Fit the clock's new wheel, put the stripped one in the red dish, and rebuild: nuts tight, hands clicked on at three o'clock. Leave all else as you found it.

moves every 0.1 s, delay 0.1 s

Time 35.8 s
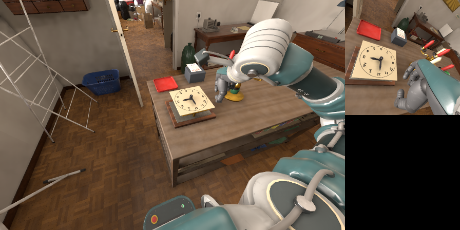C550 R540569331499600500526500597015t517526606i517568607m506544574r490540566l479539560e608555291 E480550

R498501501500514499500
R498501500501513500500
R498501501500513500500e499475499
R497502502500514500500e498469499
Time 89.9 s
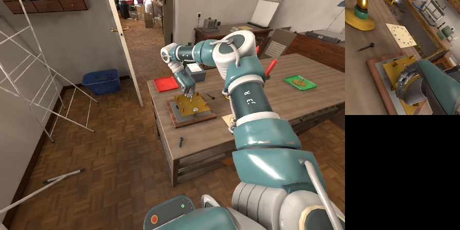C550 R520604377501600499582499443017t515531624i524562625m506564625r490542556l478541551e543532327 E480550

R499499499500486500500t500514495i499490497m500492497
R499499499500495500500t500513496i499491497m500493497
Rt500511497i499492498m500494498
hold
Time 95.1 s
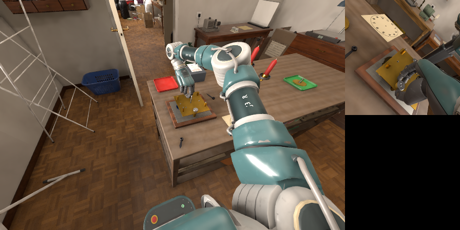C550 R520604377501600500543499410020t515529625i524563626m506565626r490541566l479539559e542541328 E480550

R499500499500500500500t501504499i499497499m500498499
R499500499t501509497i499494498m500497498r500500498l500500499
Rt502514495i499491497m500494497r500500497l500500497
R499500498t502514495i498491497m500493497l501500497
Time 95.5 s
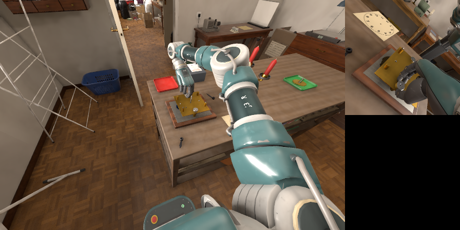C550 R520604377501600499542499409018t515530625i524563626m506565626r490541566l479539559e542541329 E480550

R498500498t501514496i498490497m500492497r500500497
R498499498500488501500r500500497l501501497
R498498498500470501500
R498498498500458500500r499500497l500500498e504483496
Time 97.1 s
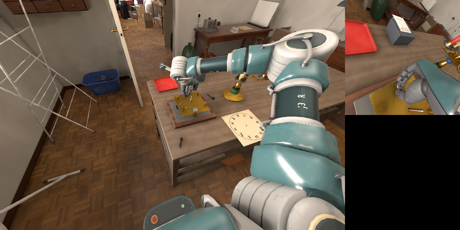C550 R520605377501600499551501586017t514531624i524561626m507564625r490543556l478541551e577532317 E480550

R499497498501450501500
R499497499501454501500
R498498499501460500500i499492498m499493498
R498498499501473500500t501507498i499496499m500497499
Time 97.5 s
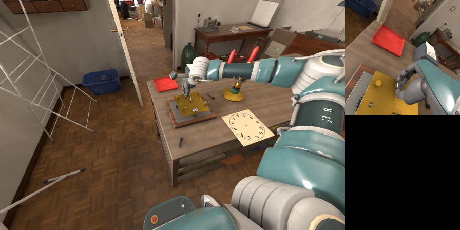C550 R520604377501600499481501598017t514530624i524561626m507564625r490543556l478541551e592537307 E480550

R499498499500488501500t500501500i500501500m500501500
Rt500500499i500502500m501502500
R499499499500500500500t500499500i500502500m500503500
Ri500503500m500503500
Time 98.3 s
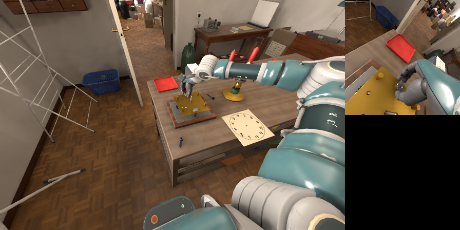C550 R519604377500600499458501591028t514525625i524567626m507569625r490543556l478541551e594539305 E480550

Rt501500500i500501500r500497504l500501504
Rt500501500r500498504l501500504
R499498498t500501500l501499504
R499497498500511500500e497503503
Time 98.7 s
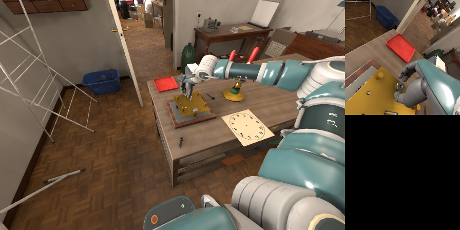C550 R520604377500600499458501591033t515522624i524571626m507570625r490539562l479540557e594539305 E480550

R499497499500529499500r500500502e493508508
R499498499500542499500r500501501
R499499499500549499500r500501501
R499499499501552499500
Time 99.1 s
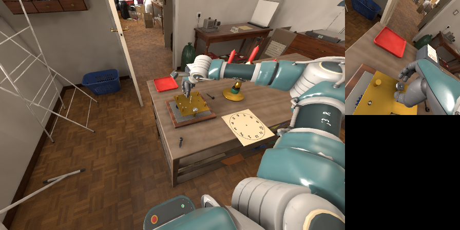C550 R519603377501600499492501600033t515523624i524571626m507570625r491539565l479539559e591540309 E480550

R500499499501554499500
R500499499500554499500e455494525
R500500499500554499500e454493522
R500500499500555499500
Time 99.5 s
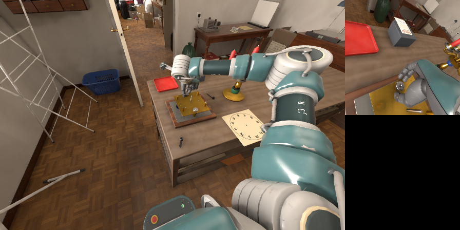C550 R520603377500600499563501577033t515523624i524571626m507570625r491540566l479539559e576537319 E480550

R500500498500555499500e456500516
R499500498500554499500e456497513
R499499499500553499500e458497510
R500500499500553499500e463503508
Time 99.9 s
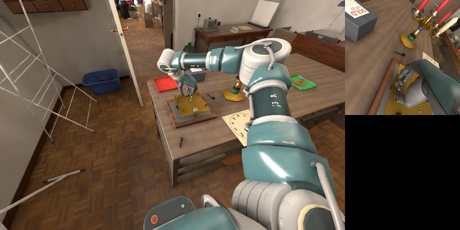C550 R520604377500600500600500509033t515523624i524571626m507570625r491540566l479539559e558536325 E480550

R500501499500554499500
R500501498500554499500t500504500i500495500m500496500e476516505
R500502498500553500500t500505500i500494500m500495500e479512504
R500501499501546500500t500505500i500494500m500495500e485507502
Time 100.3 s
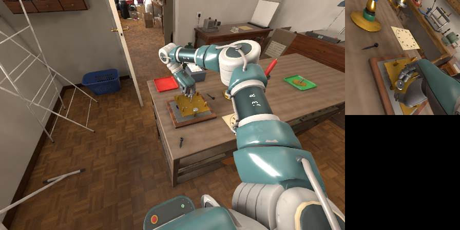C550 R520604377501600499570499428029t515525624i524568626m507568625r491540566l479539559e544540328 E480550

R500500499500527500500t500505500i500494500m500495500
R499499498500509500500t500504500i500499500m500495500
Rt500504500m499500500
Rt500503499i499496499m499498499
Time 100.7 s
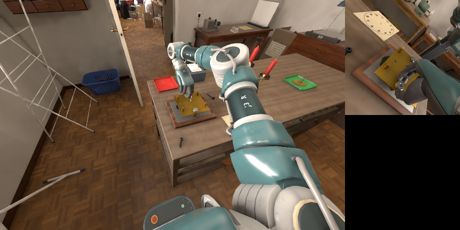C550 R520604377501600499542499409020t515529625i524564626m507564626r491540566l479539559e542541329 E480550

Rt500507498i499492498m499495498r500500499l500500498
R500500498500500500500t500511496i498490497m500493497r500500497l500500497
R500499498500495500500t500512496m500493497l501500497
R499498498500478500500t500510497i498492498m500495498r500500497l501501497
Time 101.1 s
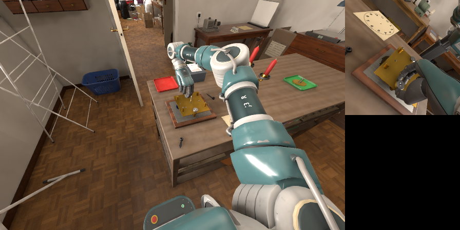C550 R520604377501600499544499410017t515531624i524563625m506563625r491540563l479539557e542541329 E480550

R499497498500462500500r500500497
R499497498500455500500t500511497i499491498l500500498
R499497499500454501500t500512496m500494498r499500497l500500498e510480495
R499498499500452501500i499491497l500500498
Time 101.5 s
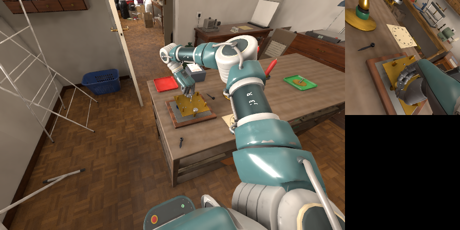C550 R520604377501600499587499451017t515531624i524563626m506563625r490540560l479540554e545534327 E480550

R499498499500449500500r500501497l500501498
R499499499500448500500r500501498l500501498
R499499499500449501500
R499499499500450501500e539499490
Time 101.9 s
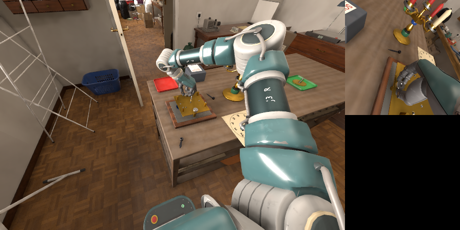C550 R520604377501600499599499513017t514531624i524562625m506563625r490541557l479541552e552528325 E480550

R499499499500450501500r500501499l500501499e546510489
R499498499500450501500
R498498499500449501500e547512482
R498498499500448501500t503513497r499502499e548518479
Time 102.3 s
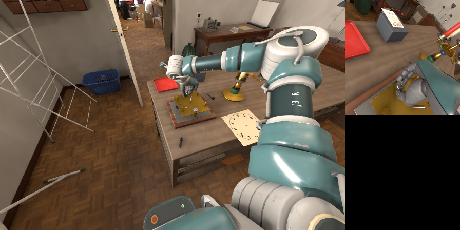C550 R520605377501600499557501582017t513531624i524562625m506563625r490542556l478542551e575531317 E480550

R498497499501448501500
R498497499501449501500
R498497498500452501500
R498497499500458501500
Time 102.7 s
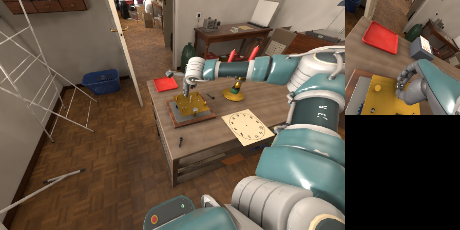C550 R520604377501600499495501600017t514530624i524561625m506562625r490543556l478542551e588536310 E480550

R498498499501467501500t502509498i499496499m500497499
R498498499501482501500t500502500i500499500m500499500
R498498499500494500500t500500499i500501500m500501500
Rt500499500i500502500m500502500
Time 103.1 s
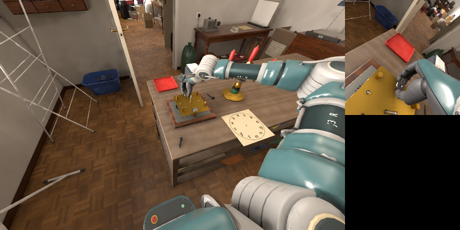C550 R519604377500600500458500591019t514528625i524561625m506563625r490543556l478542551e594539305 E480550

Ri500503500m500503500
Rt500499500i500503500m500503500
Rt501496499i500507500m500506500r500499502l500499501
R500501498500500500500t502495499r501497503l501497503
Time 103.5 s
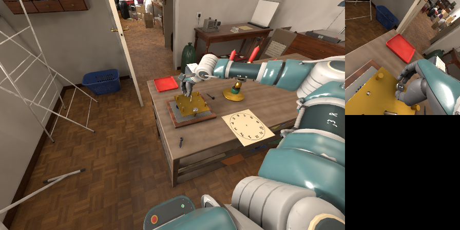C550 R519604377501600499458501591024t513526625i524564625m506566625r490543556l478542551e594539305 E480550

Rt501497500r500499505l501498505
Rr500499503
Rt500501500r500501505l500500502
R499498499r500499505l500501503
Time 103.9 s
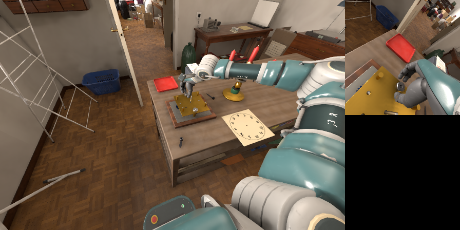C550 R520604377501600499457501590033t515522624i524570625m506570625r490541561l479539556e595539305 E480550

R499497499500505500500
R499497499500522500500r500500502l500500503e495506506
R499498498500537499500r500500501
R499499498500547499500
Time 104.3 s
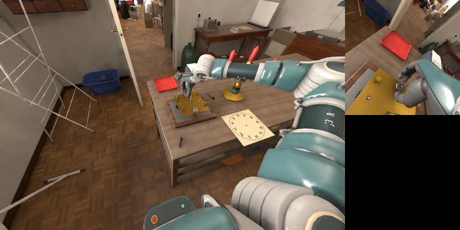C550 R519604377500600499477501597032t515523624i524570625m506570625r490541565l478540559e594540306 E480550

R499498499501552499500
R499499499501554499500
R500499500501554499500
R500500499500554499500e455495523
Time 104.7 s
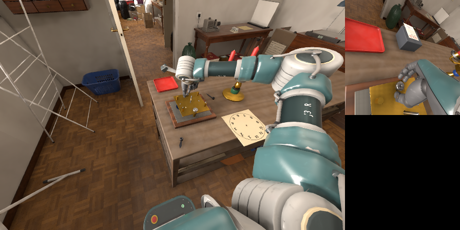C550 R520603377500600500557500582032t515523624i524570625m506570625r490540566l478539559e578538318 E480550

R500500499500554499500
R500500498500554499500
R500500498499554499500e456498514
R499500498499554499500e456495511
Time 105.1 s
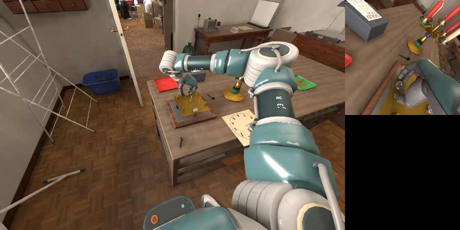C550 R520604377500600500596500527032t515523624i524570625m506570625r490540566l478539559e565538324 E480550

R499498499500554499500e459496508
R500500499500553499500
R500500499501553499500t500501500i500499500m500498500
R500503498500553499500t500504500i500495500m500495500e478515504
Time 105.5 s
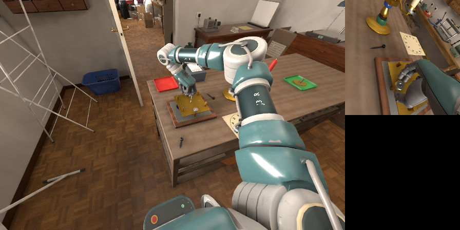C550 R520603377501600499582499442032t515523624i524570625m506570625r490540566l478539559e547539328 E480550

R500502499500552500500e480507502
R499500499501536500500t500504500i500495500m500495500
R499499498501515500500t500503500i500495500m500495500
Rt500503501i499500500m501500500
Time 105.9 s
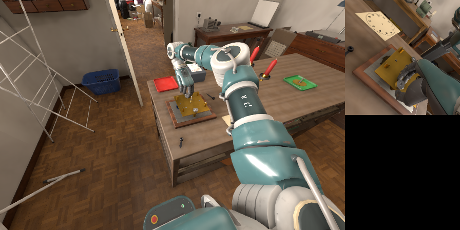C550 R520604377501600500542499409023t515527624i524565626m506565626r490540566l478539559e542541328 E480550

Rt500503501
Rt500504500
Rt500506500
Rt500504499i500497499m500497499
R500500497t500509497i500494498m499495498r500500498l501500499
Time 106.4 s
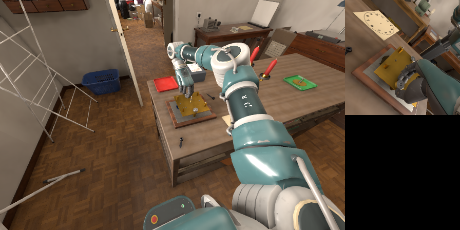C550 R520604377501600500542500409020t515531625i524566626m507566626r490540566l478539559e542541328 E480550

Rt501514495i499492498m499492497r500500497l501500497
R500499497t501515495
R500499497m500495498r500500497l501500497
Rr500500497
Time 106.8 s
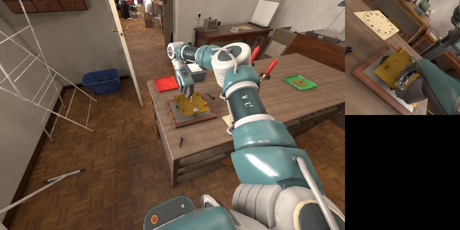C550 R520604377501600500542500409017t515531624i524564625m506562624r490540563l479539556e543541328 E480550

Rl500501498
Rr500500497l500500498
R501499498500493500500
R501498498500476500500r500501497l500501498
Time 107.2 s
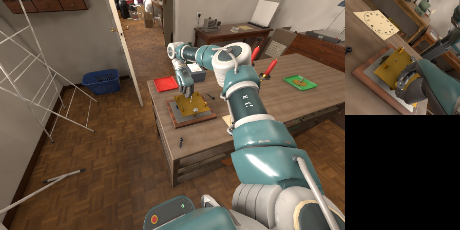C550 R520604376500600500543500410017t515531624i524564625m506562624r490540560l479540554e543540328 E480550

R501497497500462500500
R501497498500456500500
R501498498500454500500m500496499r499501499l500501499e509482496
R500498498500451500500
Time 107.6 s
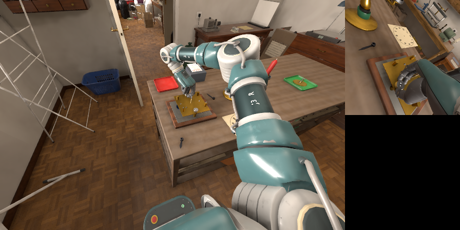C550 R520604376500600500584500445017t515531624i524564625m506563625r490541557l478541552e545536327 E480550

R500498498500450500500
R501499499500449500500t500515495r500501499l500500499
R500499499500449500500
R500499499500450500500e538501490
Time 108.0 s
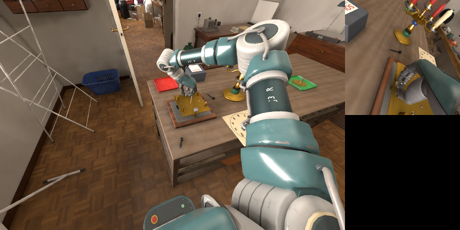C550 R520604376500600499599500516017t515531624i524564625m506563625r490542556l478542551e554528324 E480550

R500499499500451501500e545512489
R500499499500450501500
R499499499500449501500e547514482
R499498499500448501500
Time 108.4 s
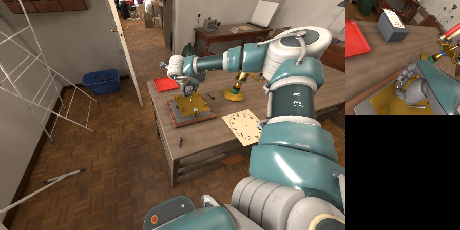C550 R520604376501600499563500578017t515532624i524564625m506563625r490542556l478542551e571530319 E480550

R499498499500448501500
R499497499501449501500t501513496r500501499
R498497499501453501500t501514496i499493498m500495498
R498497499500459501500t502513496
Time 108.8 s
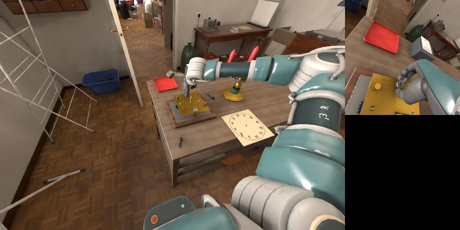C550 R520604376501600499485501599017t514532624i524564625m506563625r490543556l478542551e591537307 E480550

R498498499500468501500t501508498i499496499m500497499
R498498499501483501500t500501500i500499500m500499500
Rt500499500i500501500m500501500
Ri500502500m500502500
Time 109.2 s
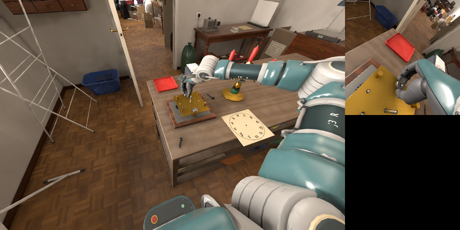C550 R520604377500600500458500591020t514529625i524564625m506564625r490543555l478542551e595539305 E480550

Rt501499499i500503500m500503500
Rt501499499i500504500m500503500
Rt501494500i500505500m500505500r500499502l501499502
Ri500503500r500499504l501498505
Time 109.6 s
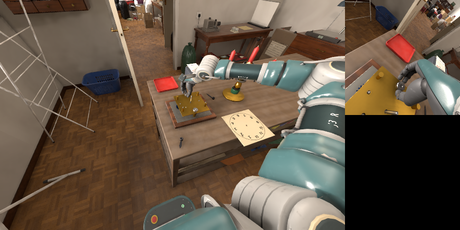C550 R520604377500600500458500591027t514527624i524569625m506568625r490543556l478541551e595539305 E480550

Rr500498507l500499504
Rt500499500l501498504
Rr500500504l501499504
Rr500500502l501499504
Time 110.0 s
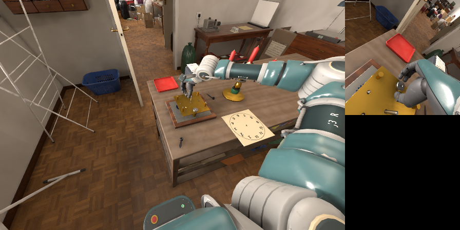C550 R520604377500600500458500591032t515523624i524570625m506570625r490541563l479539557e595539305 E480550

R499498499500506500500r500500502
R499497499500523499500e495506506
R499497498500538499500r500499501e487507513
R499499498500548499500r500499501
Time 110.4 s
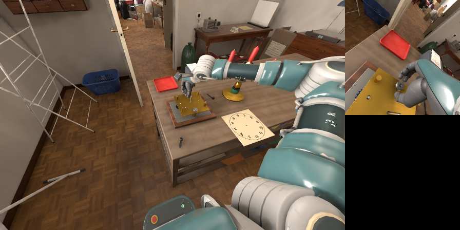C550 R520603377501600499478501598032t515523624i524570625m506571625r490541565l479539559e594539306 E480550

R499498499500552500500
R500499500500554499500r500500501
R500500499500554499500
R500500499500554499500e454492523
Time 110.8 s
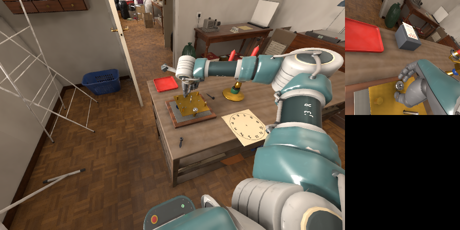C550 R520603377500600499559501581032t515523624i524570625m506571625r490540566l479539559e578538318 E480550

R500500499500554499500
R500499499500555498500
R499500498499555498500e456500514
R499500498500554499500e458494510
